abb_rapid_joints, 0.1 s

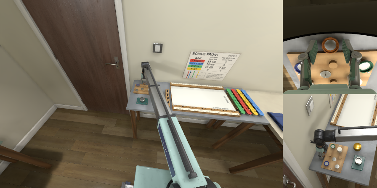R joints -16 88 249 249 -1 -84 16, 982 266 22, 6 0 -100, 0 -100 0, 52. Torso joints 601. Camera 35 181 792, 70 9 -71, 13 -99 0
MoveAbsJ [-16.1,87.5,248.6,248.5,-0.8,-84.3,16.2], vmax, fine, tool0;
g_MoveTo 52.4;
Set_torso [600.6];

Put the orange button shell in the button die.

g_MoveTo 33.3;
